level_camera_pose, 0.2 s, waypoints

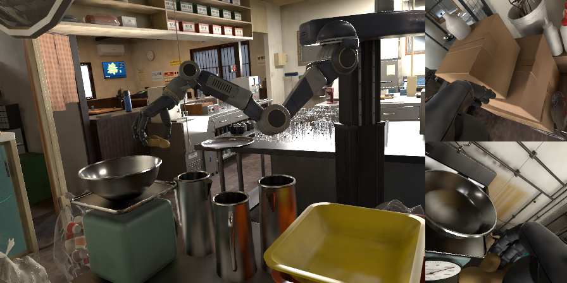R -192 170 963, -14 99 -8, -86 -16 -48, 40, tips 15 10 124, 21 74 125, 3 58 127, -13 79 121, -28 60 109. L 613 16 743, 0 100 0, -18 0 98, 96, tips 15 12 123, 21 -106 124, 4 -106 125, -13 -107 122, -28 -104 102. Camera 482, -2 19 98, 100 9 0
R452543491486599492414484452040t500500500i500500500m500500500r500500500l500500500 L653504436500600500482500598096t500500500i500500500m500500500r500500500l500500500

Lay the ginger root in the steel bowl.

R446535481482598490414479454026t500515499i500493499m500492496r500499500
